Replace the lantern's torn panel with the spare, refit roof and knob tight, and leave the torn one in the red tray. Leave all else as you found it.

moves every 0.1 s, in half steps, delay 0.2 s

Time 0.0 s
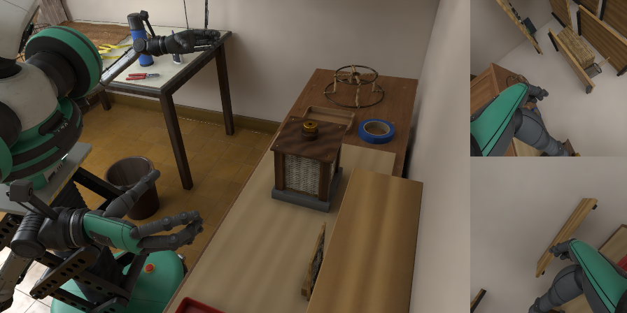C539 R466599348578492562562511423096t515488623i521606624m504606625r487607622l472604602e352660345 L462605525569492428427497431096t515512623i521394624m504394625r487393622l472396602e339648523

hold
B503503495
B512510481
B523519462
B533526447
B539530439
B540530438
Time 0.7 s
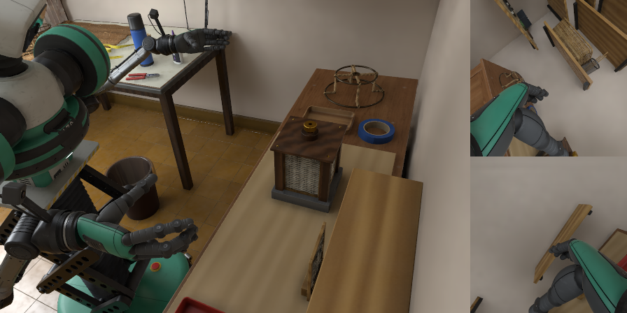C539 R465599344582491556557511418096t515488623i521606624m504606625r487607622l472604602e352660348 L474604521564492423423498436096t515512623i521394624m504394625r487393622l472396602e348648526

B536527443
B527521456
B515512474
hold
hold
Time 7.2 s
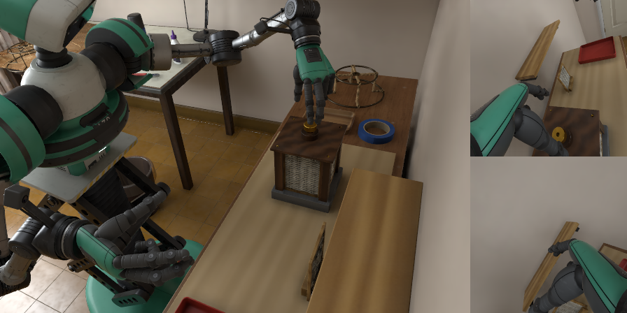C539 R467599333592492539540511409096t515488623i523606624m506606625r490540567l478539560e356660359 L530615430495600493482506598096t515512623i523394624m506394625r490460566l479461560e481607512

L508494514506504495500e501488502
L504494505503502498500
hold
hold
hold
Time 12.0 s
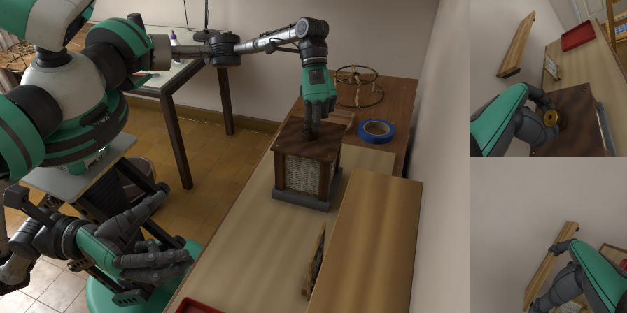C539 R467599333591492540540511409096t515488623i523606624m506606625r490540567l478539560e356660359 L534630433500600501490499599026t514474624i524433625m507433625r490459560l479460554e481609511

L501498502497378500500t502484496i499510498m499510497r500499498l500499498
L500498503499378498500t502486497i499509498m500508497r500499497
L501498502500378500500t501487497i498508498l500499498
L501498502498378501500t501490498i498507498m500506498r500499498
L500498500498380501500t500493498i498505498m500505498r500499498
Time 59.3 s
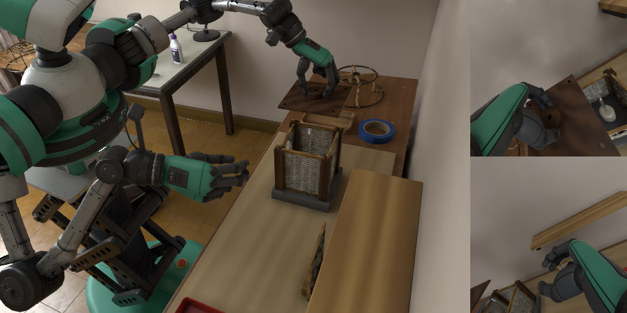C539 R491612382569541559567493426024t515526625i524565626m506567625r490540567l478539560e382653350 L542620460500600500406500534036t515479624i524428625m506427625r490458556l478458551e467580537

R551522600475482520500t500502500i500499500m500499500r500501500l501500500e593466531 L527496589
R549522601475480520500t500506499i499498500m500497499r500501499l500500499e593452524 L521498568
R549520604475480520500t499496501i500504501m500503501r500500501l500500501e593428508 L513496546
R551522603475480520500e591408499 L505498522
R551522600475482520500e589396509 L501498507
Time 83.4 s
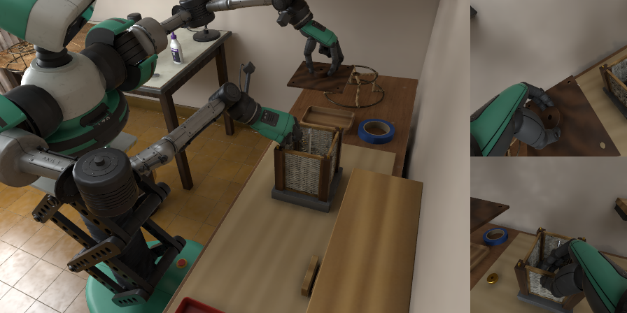C539 R522641441528586543588495454006t515535624i524557625m506557625r490543556l478542551e434602363 L550620486500600500406500534037t515479624i524428626m506427625r490457556l478458551e460586546

Ri500505500r500498507l501498506
Rm500502500l501499503 Lt500489498
R498488501r500501503
R497474500r500500502l500500502
R495456497r500500502
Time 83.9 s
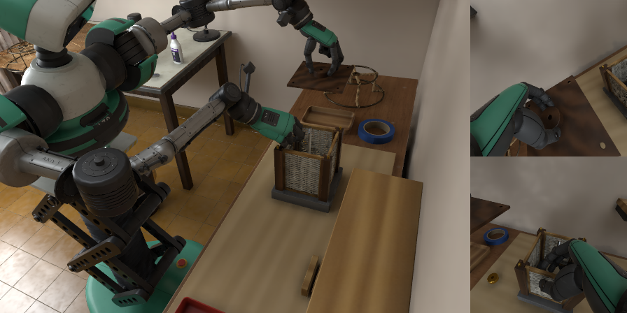C539 R522641441527586543589495454019t515530624i524564625m507564625r490541563l479539556e434602363 L550620486500600500406500534037t515479624i524428626m506427625r490457556l478458551e460586546

R490444487500502500500
R475448466506504498500r500499501l500500502
R456466438511508494500r500499501e463506427
R442486413515510493500 L496498488
R433492403517512492500 L493498475
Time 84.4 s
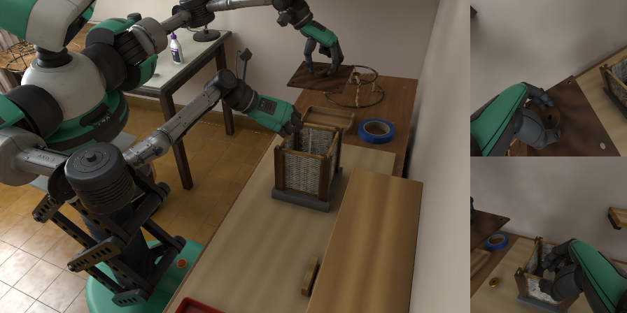C539 R520631438528585544588495453020t515530624i524564625m507564625r490541565l478539558e432597360 L550620487500600500406500534037t515479624i524428626m506427625r490457556l478458551e460586546

R431494399518512494500 L486498453
R430496402518512494500 L481498434
R430496402518510494500 L475500413
R430496402518510491500 L472502400
R434496407517510492500 L470502394e532470457
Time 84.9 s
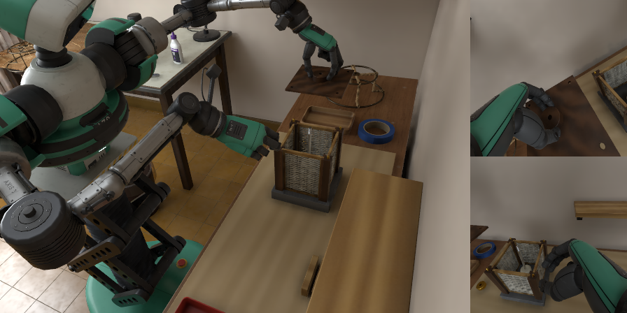C539 R504628415539576552583496444020t515530624i524564625m507564625r490540566l478539559e414602336 L548620478500600500406500534037t515479624i524428626m506427625r490457556l478458551e462584543

R439498416515510493500 L468500392e536468449
R452498433512508496500 L472498400
R466496453509506495500 L474500409
R480500475 L480500429
L486500453
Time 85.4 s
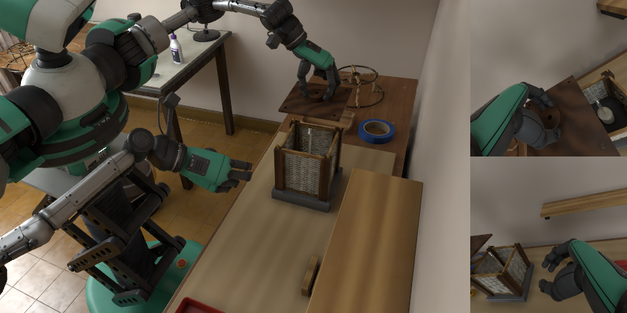C539 R489627394548566557577499436020t515530624i524564625m507564625r490540566l478539559e388605321 L540621452500600500406500534037t515479624i524428626m506427625r490457556l478458551e470578533

L493500475
L497498490
R500498500 L499498498
hold
hold
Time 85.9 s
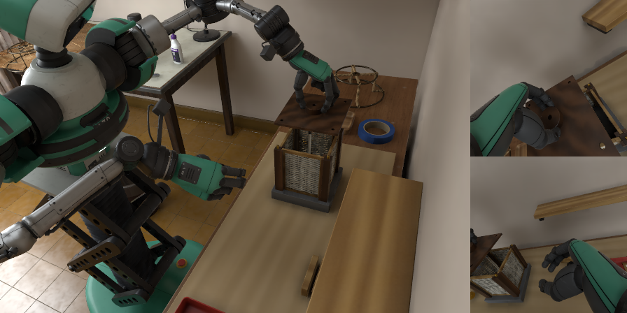C539 R487627391550564558576499435020t515530624i524564625m507564625r490540566l478539559e383605320 L537622441500600500406500534037t515479624i524428626m506427625r490457556l478458551e474576526

hold
L496500488
L489502476498500501500
L483504462
L482508461497498500500e508490478
L488514472
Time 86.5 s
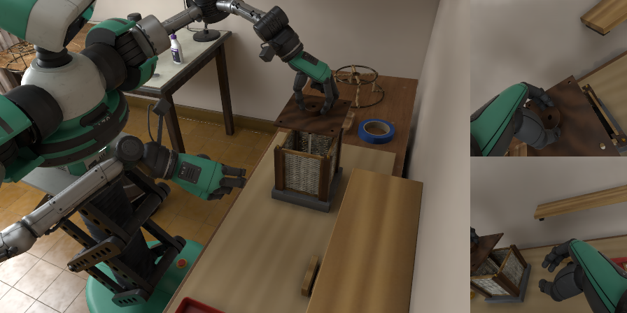C539 R487626391550564558576499435020t515530624i524564625m507564625r490540566l478539559e383605319 L536622439500600500406500534037t515479624i524428626m506427625r490457556l478458551e475576525

L496520488
L499524498
L500524500
L500514500
hold
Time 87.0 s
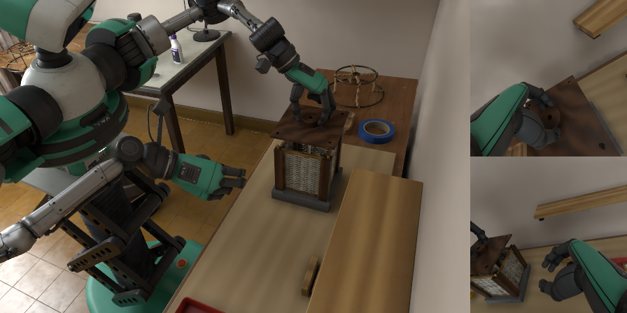C539 R487626390550564558576499435020t515530624i524564625m507564625r490540566l478539559e383605319 L534626433500600498406500533037t515479624i524428626m506427625r490457556l478458551e476576521

hold
hold
L500510500i498505499m501505499
L500520500
L500528500
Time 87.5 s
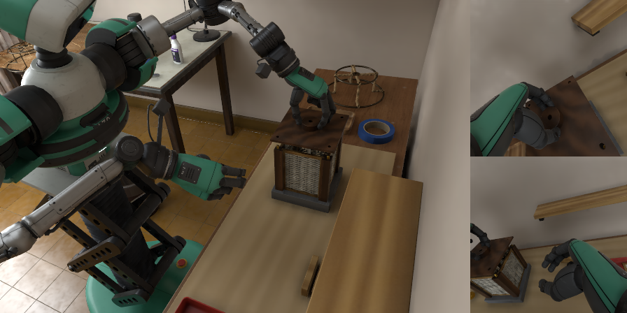C539 R487626390550564558576499435020t515530624i524564625m507564625r490540566l478539559e383605319 L534628433500600498406500533037t515479624i524428626m506427625r490457556l478458551e476576521

L500524500t501488498i499506499
L500522500
L500518500
L500512500
hold
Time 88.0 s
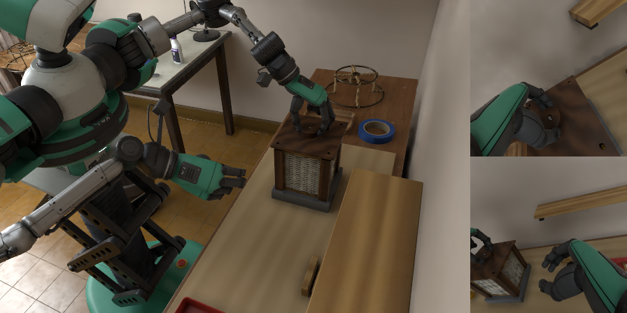C539 R487626390550564558576499435020t515530624i524564625m507564625r490540566l478539559e383605319 L534634433500600498406500533037t515479624i523428626m507427625r490457556l478458551e477579521

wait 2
Lt501494499i500503499m500503499
Lt500501500i500501500m500501500
Li500499500m500499500
L500496500t500501500i500498500m500498500
L498484501t500501500i500497500m500497500
L500468503t500502500i500497500m500497500
L501450507t500506500i500494500m500495500r500502503l500502502e492478503
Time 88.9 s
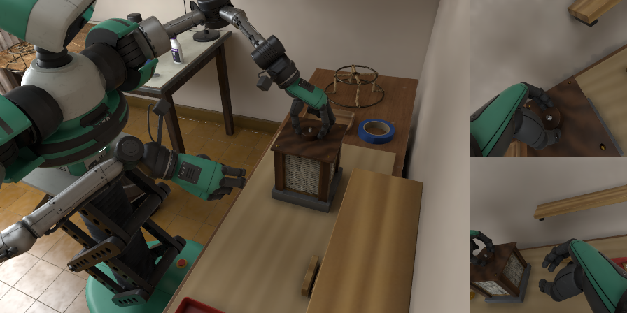C539 R487626390550564558576499435020t515530624i524564625m507564625r490540566l478539559e383605319 L534635433500600498406500533040t515481625i523426626m507425626r490457556l478458551e477579521

L501442517t500505500r500503504l500501503
L504456547500496500500r500502507l501502506
L508482581501492502500l500500504
L512500605501488502500r500500504l500500502
L514506614502488499500r500500502l500500502
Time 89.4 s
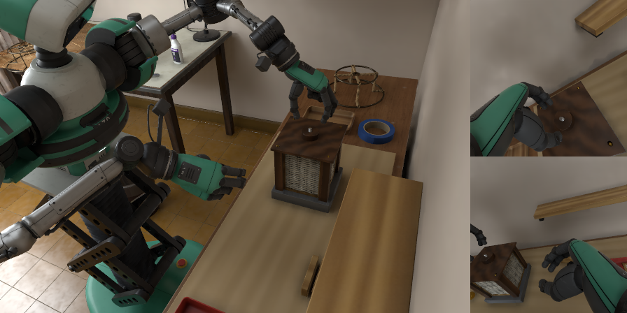C539 R487626390550564558576499435020t515530624i524564625m507564625r490540566l478539559e383605319 L534624437500600498405501532052t515487625i524420626m507420626r490460561l478460554e475576524

L515512616502488499500r500500502
L515520613503488500500t500497500i500503500m500503500r500500502l501501503
L514538604501488502500i500501500m499502500r500500501
L512560593503488500500t500491499i500504499m499505499r500500499l501500500
L511586568t500499500i500501500m500501500r500501500l500501500
